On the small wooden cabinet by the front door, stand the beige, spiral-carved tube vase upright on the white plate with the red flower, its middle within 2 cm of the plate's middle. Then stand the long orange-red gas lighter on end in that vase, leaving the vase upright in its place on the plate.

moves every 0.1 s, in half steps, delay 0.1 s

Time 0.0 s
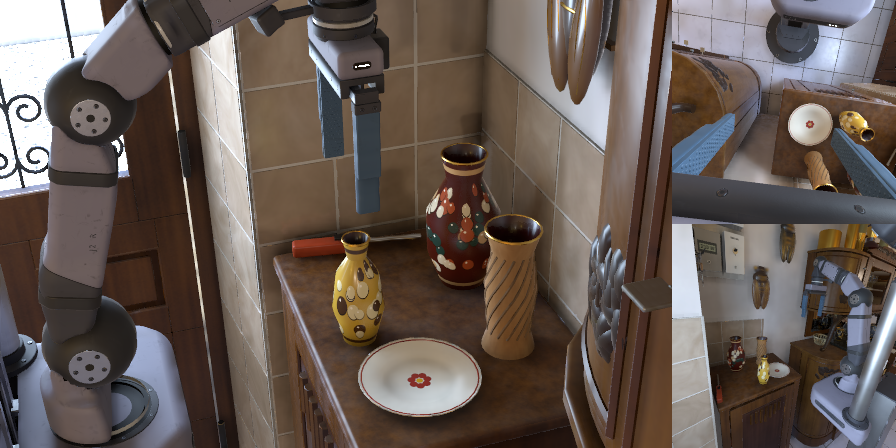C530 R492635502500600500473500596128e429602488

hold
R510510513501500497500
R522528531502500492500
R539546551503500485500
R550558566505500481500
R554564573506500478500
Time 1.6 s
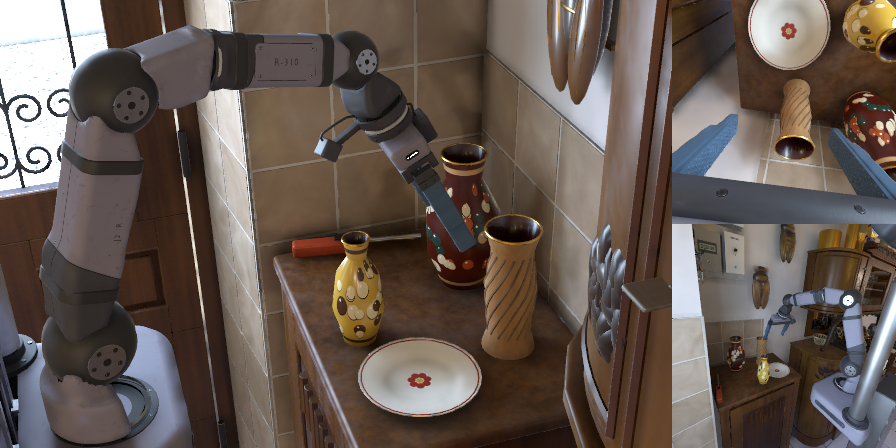C530 R527679550546588512474501596120e433604497

R535546549506498483500
R522528531
R510512513501500495500
hold
hold
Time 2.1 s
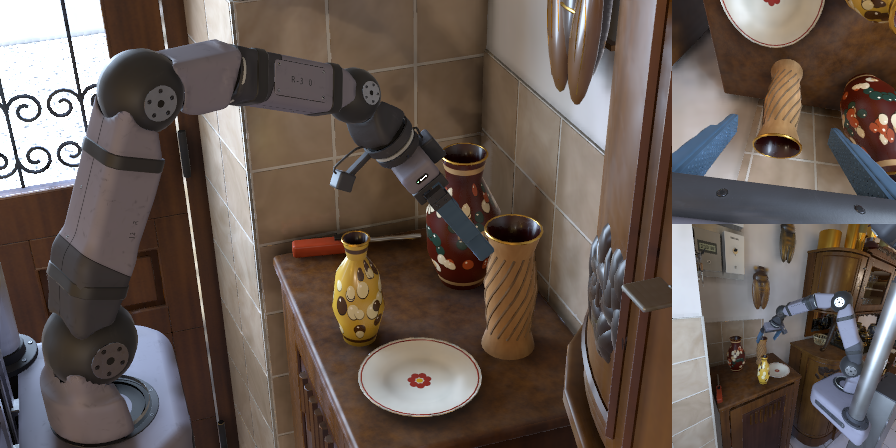C530 R534688559555582515473500596120e438607503

R503502501
R517524502
R534548503
R551570508
R560580512
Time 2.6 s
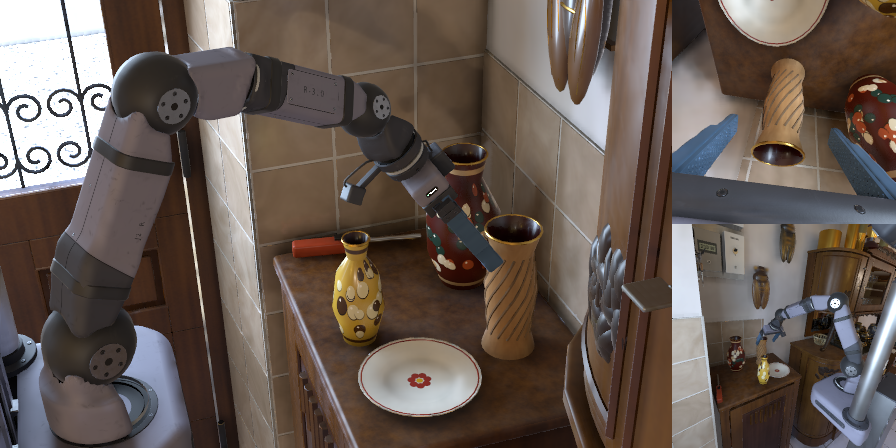C530 R538694560555582515473500596120e442608505

R558582513
R551574512502500499488
R539558508
R526538506
R514518504
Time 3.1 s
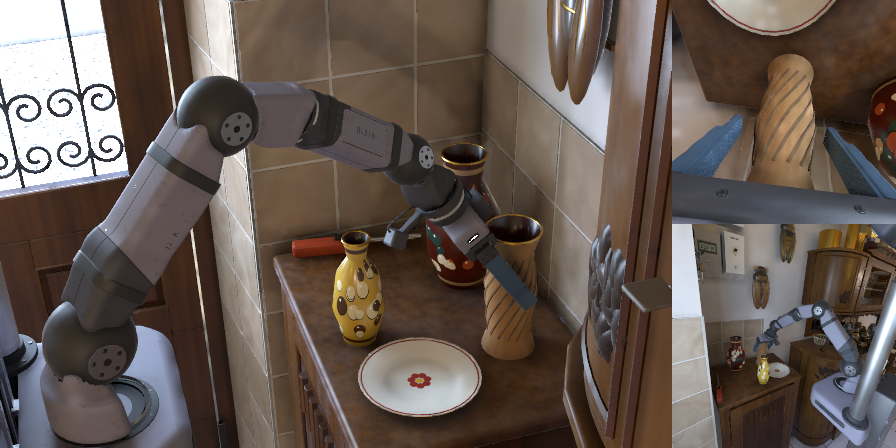C530 R552714563555582515473500596108e457619513

R504506502500500500500
hold
R499500498500500500460
R500500500500500500460
R500498500500500500460
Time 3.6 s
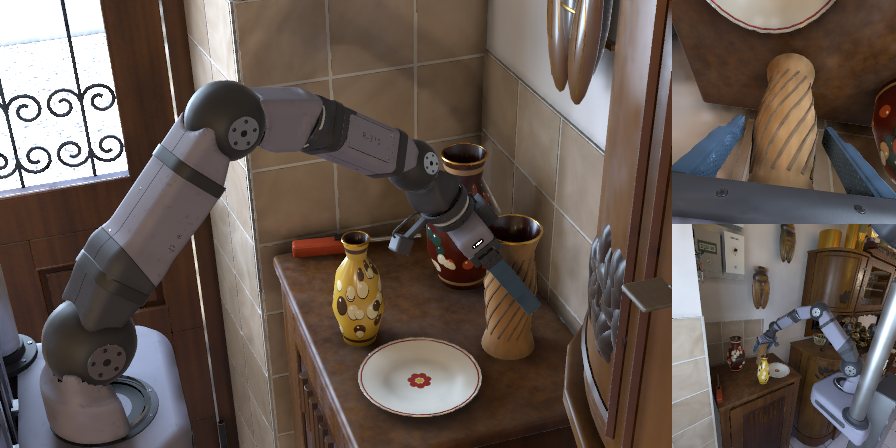C530 R553715563555582515473500596088e458621514

R500500500500500500460
R499500498500500500490
R499500498500500500490
R499500498500500500490
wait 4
R499484498
R496470498
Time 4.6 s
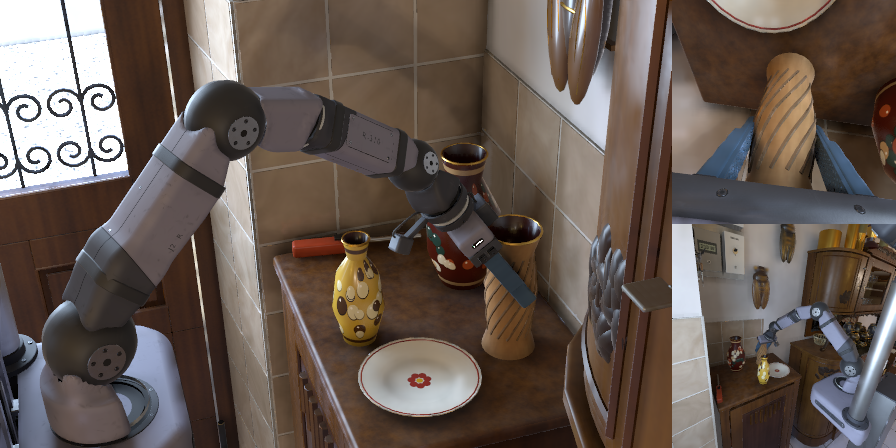C530 R553715563555582515473500596071e458621514

R498458501
R497464499
R498476501
R500490500
hold
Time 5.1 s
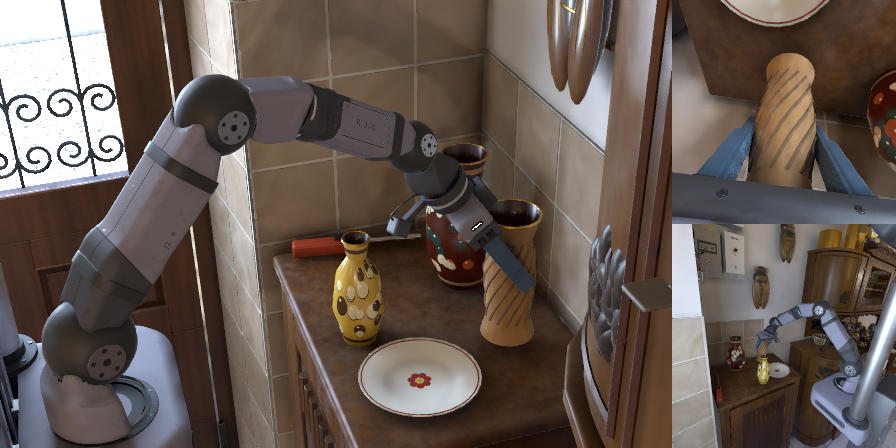C530 R552708563555582515473500596071e456619513

hold
R480492489500502500500
R457488474500506500500
R437486463500510500500
R423490454500510500500
R416494451500510500500
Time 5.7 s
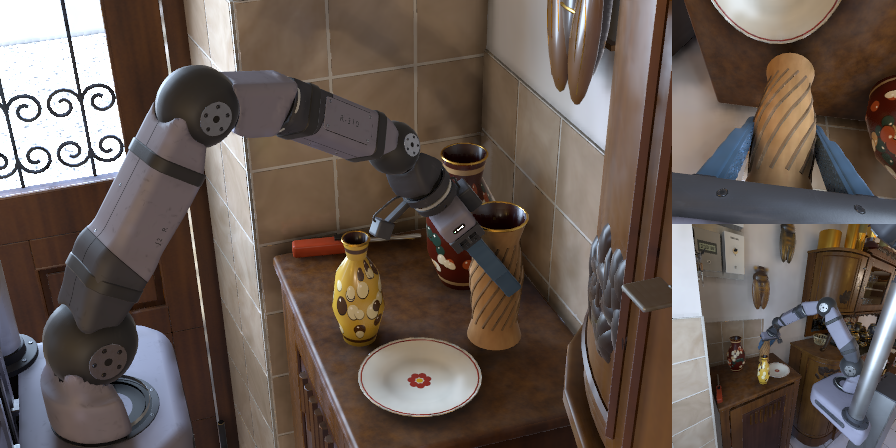C530 R545707558556582513477500597071e450614509

R415498449500512500500
R418502450498512501500
R423506454499510503500
R439506462499510503500
R456506472
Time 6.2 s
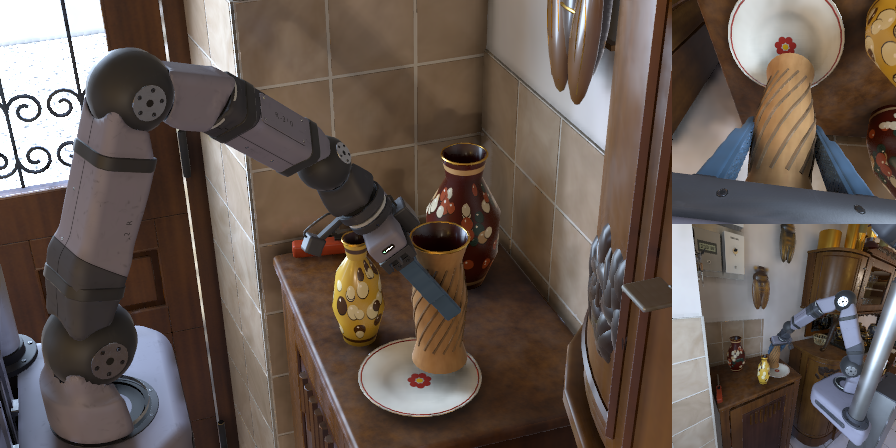C530 R522707543557582507488500599071e433604499

R476504486500504500500
hold
R500498500
hold
R499500498
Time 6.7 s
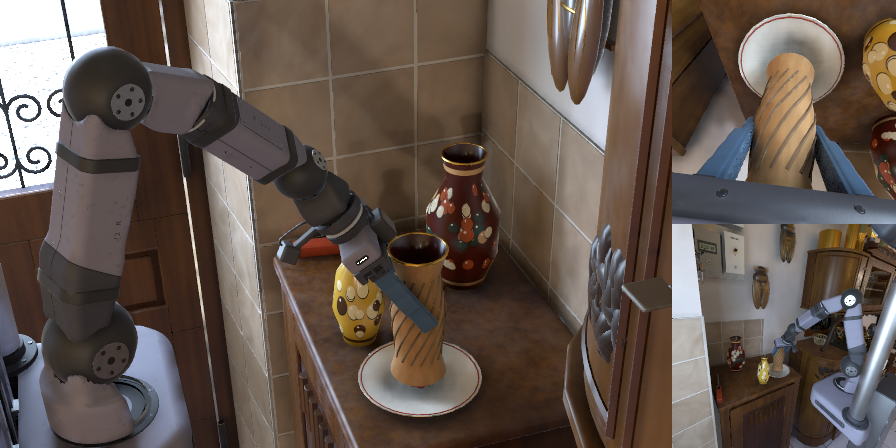C530 R518708541557582506490500600071e431604498

R497514499
R497528499
R498530501
R498522501
hold
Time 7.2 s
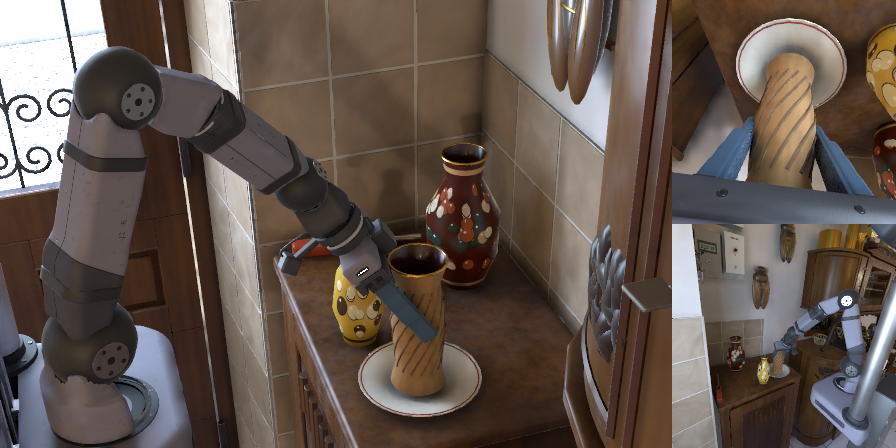C530 R518713541557582506490500600071e433605500

R499502498500500500540
R499502498501500502540
R500502500500500500530
hold
hold
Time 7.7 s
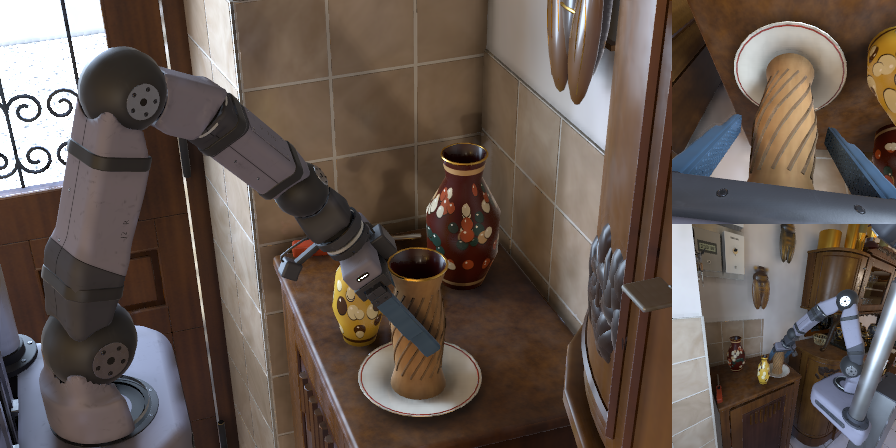C530 R518714541557582506490500600112e434605500

hold
hold
hold
R485478497
R466454497
R448432498499500498500
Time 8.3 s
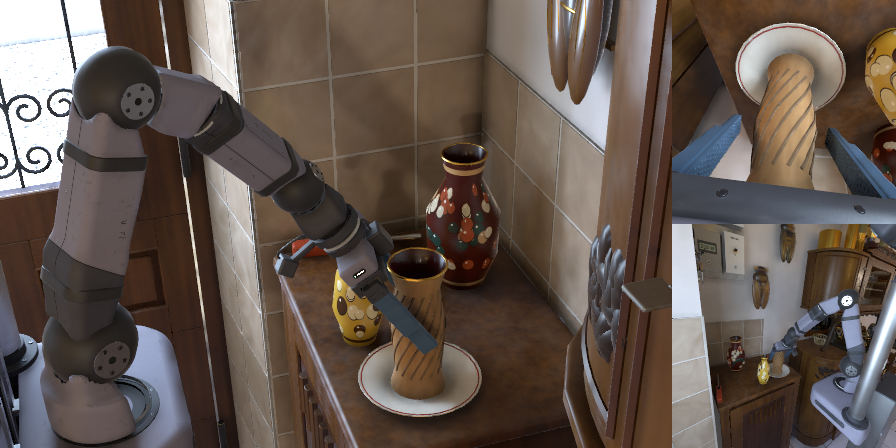C530 R516711541557582506490500600112e432604499

R438420501
R435418512496502498500
R439422526496502498500
R454434552498500497500
R471446577498496497500
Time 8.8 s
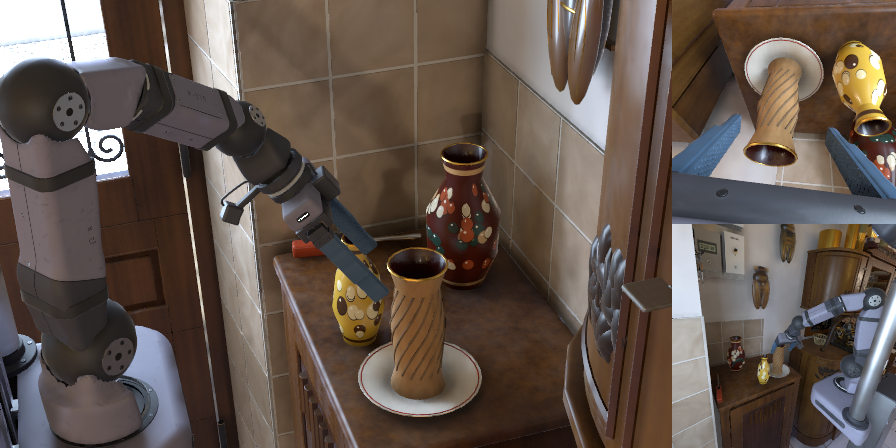C530 R499691544560580504491502600112e417601486

R494468598499494498500
R513486606499494498500
R527504607501492497500
R534516603503492498495
R536528599503492498500
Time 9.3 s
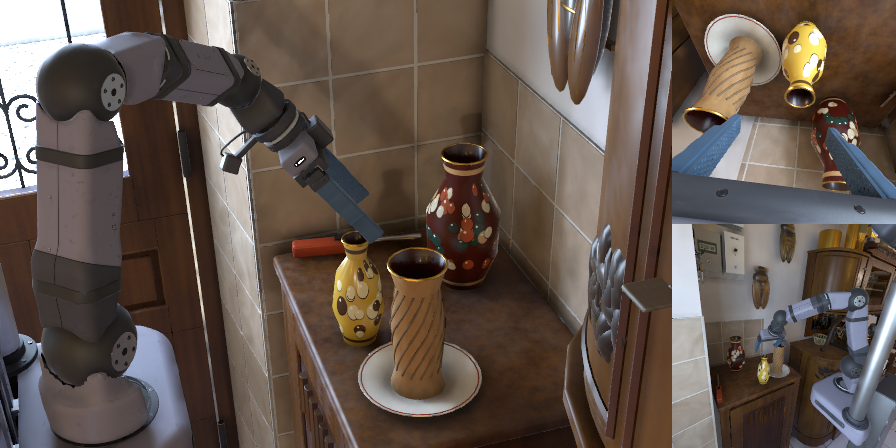C530 R500686570561579506486503599112e423603499

R535538597503490498493
R528546597503490498500
R520552595505492497497
R513558591506494499500
R510562589506492499497
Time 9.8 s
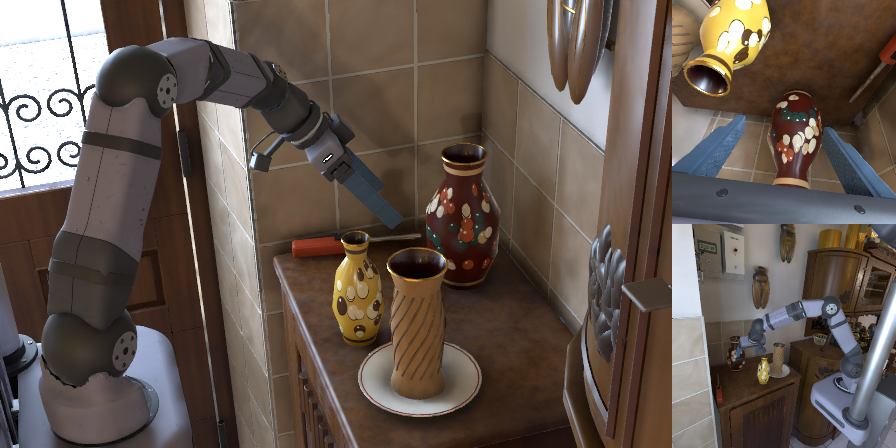C530 R506697596561578512479501598102e433612521

R506566587506492499500
R503568586506494499500
R502570584506494499500
R502568580506492499500
R500556564
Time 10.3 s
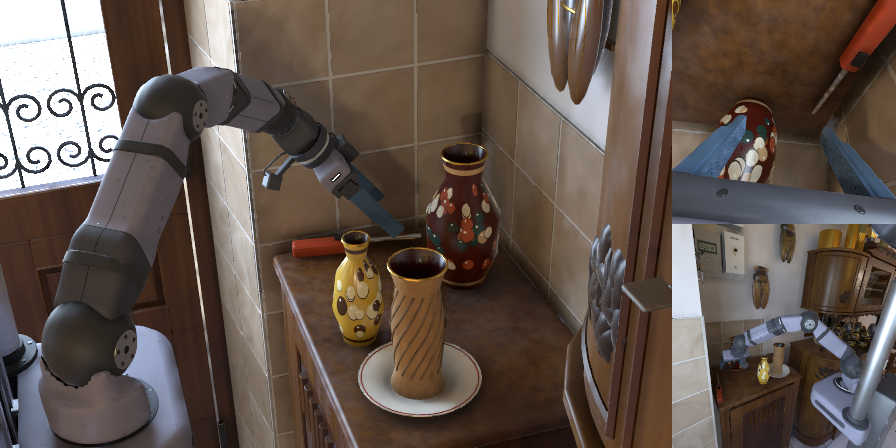C530 R507715619561577519474497597099e438629539

R501540546503496498500
R500520523
hold
R501498502
hold
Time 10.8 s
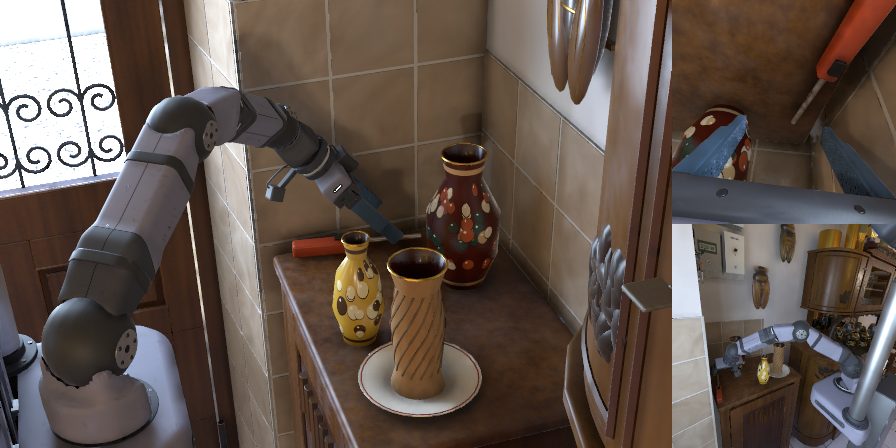C530 R507723627561576521472495596099e439639546

hold
R507520500
R513538502
R514546504
R512544505500498500500
